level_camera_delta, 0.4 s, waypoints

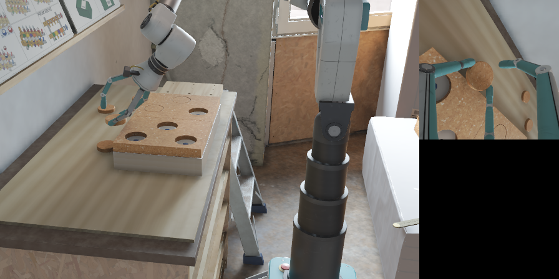R -268 558 1346, -66 73 18, -11 -33 94, 56, tips 0 -37 199, 24 14 198, -33 20 200. Base. Camera 690, 1 43 90, 100 -1 0

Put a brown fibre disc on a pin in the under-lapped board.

R623483520502524501485t500505499i500500500m506492499 B500500500
